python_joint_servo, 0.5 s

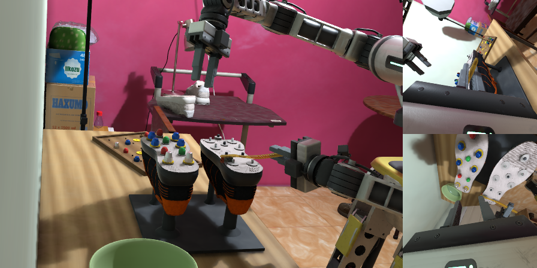R joints 104 16 -94 56 -66 72 -86, 603 -31 1137, 18 43 -88, -79 -47 -39, 40. L joints 9 35 -25 109 -71 41 -152, 428 52 990, 34 -94 -6, -17 0 -98, 8. Torso joints 460. Base. Camera 920 1096 1350, -27 -92 -28, -96 24 12
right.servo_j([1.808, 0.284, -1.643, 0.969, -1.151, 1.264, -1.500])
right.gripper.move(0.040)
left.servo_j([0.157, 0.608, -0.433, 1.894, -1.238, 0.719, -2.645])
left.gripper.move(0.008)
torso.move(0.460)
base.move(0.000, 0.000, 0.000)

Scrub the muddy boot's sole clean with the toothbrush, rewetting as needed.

right.servo_j([1.810, 0.288, -1.644, 0.976, -1.152, 1.262, -1.495])
left.servo_j([0.057, 0.722, -0.394, 2.096, -1.268, 0.646, -2.529])
left.gripper.move(0.000)
